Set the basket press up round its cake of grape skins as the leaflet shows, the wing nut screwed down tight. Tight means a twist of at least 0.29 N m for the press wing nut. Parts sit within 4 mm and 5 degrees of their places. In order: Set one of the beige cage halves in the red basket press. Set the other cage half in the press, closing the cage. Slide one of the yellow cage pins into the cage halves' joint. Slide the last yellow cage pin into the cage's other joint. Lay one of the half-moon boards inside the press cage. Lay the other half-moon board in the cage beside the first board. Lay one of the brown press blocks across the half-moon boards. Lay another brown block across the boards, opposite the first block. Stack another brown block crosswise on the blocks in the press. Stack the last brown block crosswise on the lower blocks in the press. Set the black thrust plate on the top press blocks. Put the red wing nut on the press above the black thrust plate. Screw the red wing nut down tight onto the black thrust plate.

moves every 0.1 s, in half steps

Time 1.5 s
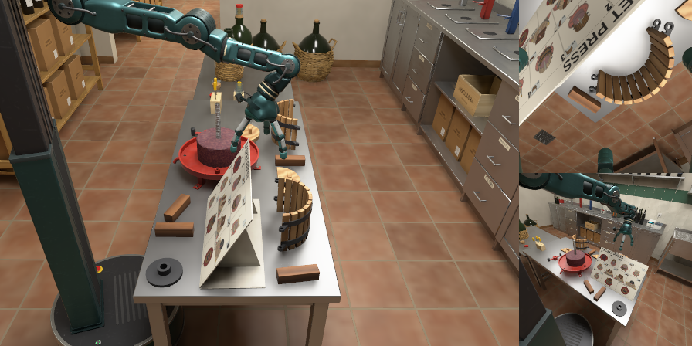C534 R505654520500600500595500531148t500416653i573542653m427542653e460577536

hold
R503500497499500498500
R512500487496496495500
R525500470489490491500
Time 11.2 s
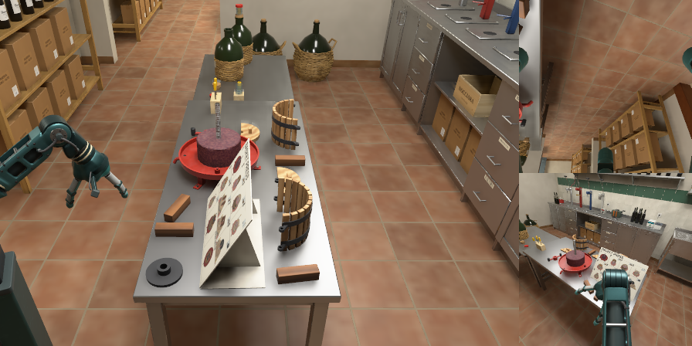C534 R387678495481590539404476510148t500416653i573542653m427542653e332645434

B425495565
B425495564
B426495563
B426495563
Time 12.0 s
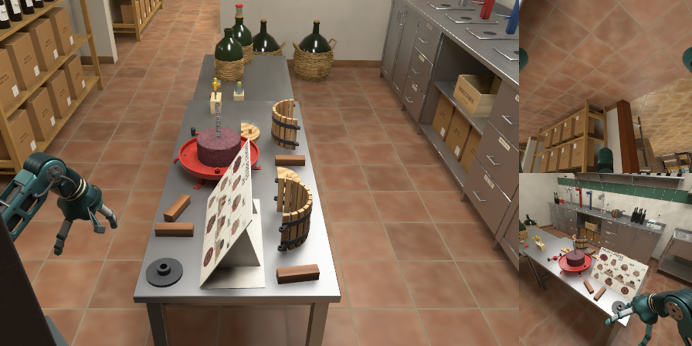C534 R390678452467590528408476470148t500416653i573542653m427542653e362645377

B434496555
R501500502 B437497552
B441497549
B444497547
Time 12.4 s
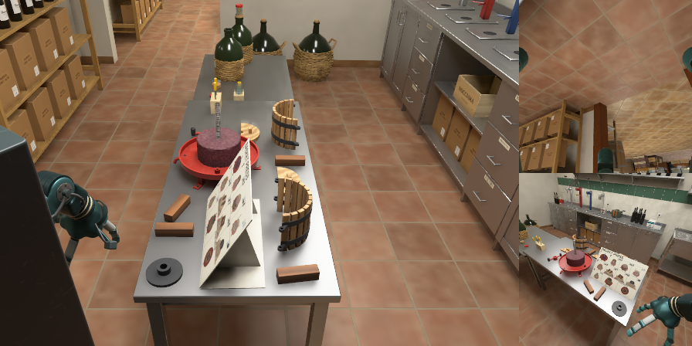C534 R396677435463590522414476455148t500416653i573542653m427542653e381645357

B447497544
B451498540
B455498536
B459498533
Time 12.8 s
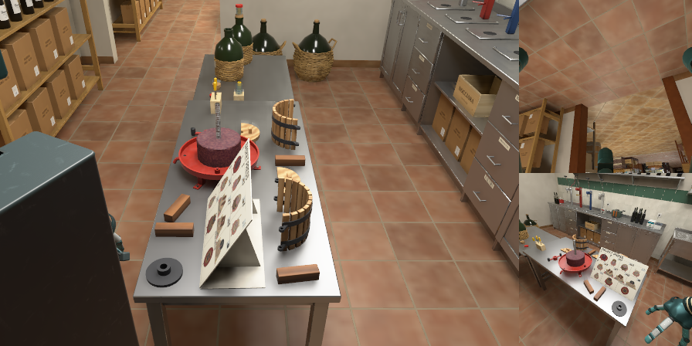C534 R403677424460590517421476444148t500416653i573542653m427542653e398645344

B464499528
B468499523
B473499520
B478500516
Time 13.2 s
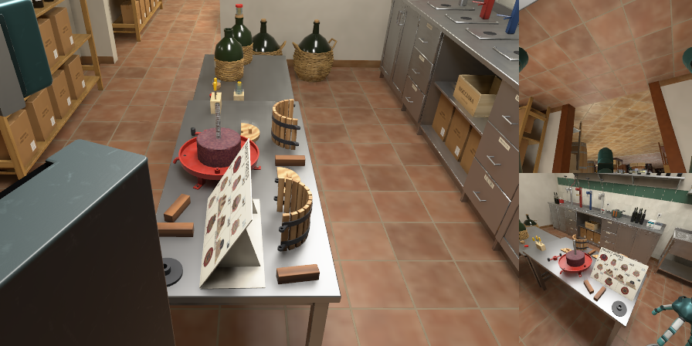C534 R408677416459590513426475437148t500416653i573542653m427542653e411645337

R498500501500502500500 B483500511
B488500509
R498502501 B493500506
B497500504
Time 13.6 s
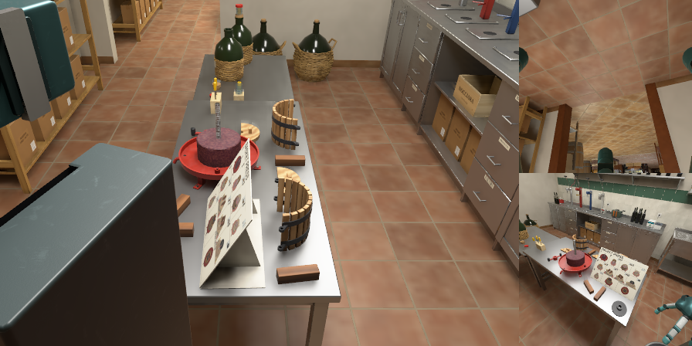C534 R412677414458590513427475436148t500416653i573542653m427542653e416645334

B497500506
B492500510
B486500514
R506498498 B481500516
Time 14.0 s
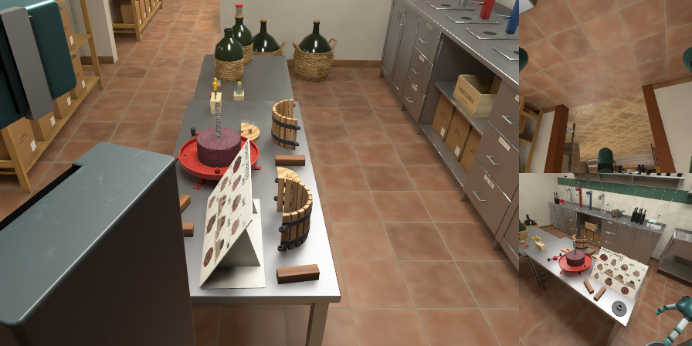C534 R411678412458590512429476434148t500416653i573542653m427542653e419645332

B476499520
B471499524
R500500500 B466499526
B461499530
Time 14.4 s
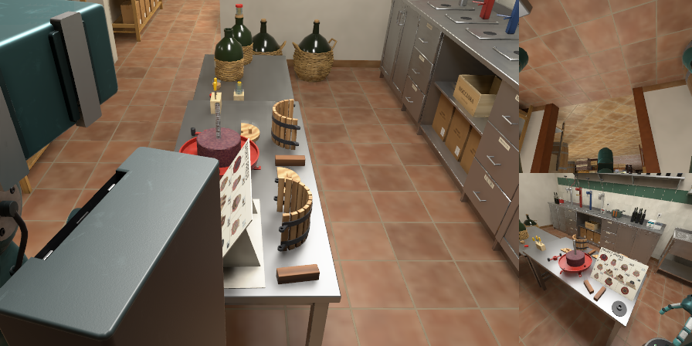C534 R417678407457590508434476429148t500416653i573542653m427542653e430645328

B457499536
B454498540
B449498544
B445498547
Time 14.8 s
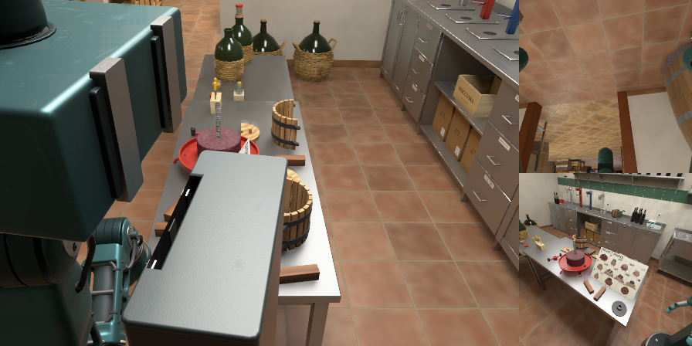C534 R426678398457590503443476421148t500416653i573542653m427542653e449645321

R500500500 B442498550
B439497554
R501500502500498500500 B436497558
B434496559
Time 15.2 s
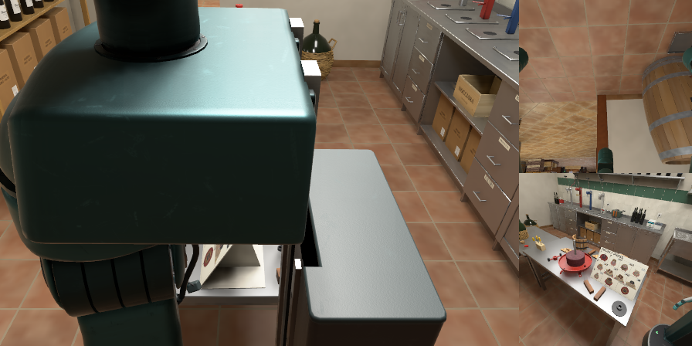C534 R440678389457590496457476413148t500416653i573542653m427542653e475645317

B431496561
R500500500 B429496562
B428496563
B427495565
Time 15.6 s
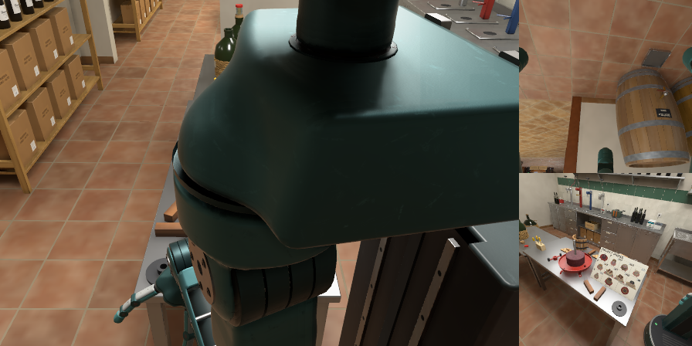C534 R458678381458590488475476406148t500416653i573542653m427542653e506645317

B426495566
B425495565
B425495565
B426495565
